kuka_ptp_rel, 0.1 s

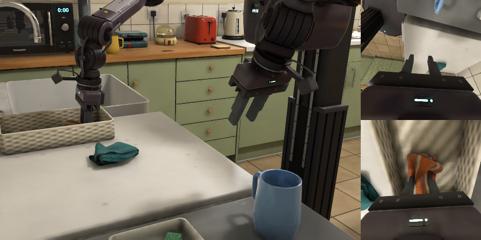R joints 87 19 -115 58 -60 5 -46, 627 -165 874, 13 -1 -99, -1 -100 1, 34. L joints 101 85 -103 115 -71 20 40, 407 295 1021, 5 -43 -90, 99 12 0, 37. Torso joints 790. Base. Camera 847 890 1258, -43 -85 -32, -90 44 2

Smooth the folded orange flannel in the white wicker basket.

R: PTP_REL {A1 -0.09, A2 -0.10, A3 -0.08, A4 -0.43, A5 0.07, A6 0.21, A7 -0.24}
R: GRIP(38.9)
L: PTP_REL {A1 -0.02, A2 -0.14, A3 -0.02, A4 -0.11, A5 0.03, A6 0.01, A7 0.03}
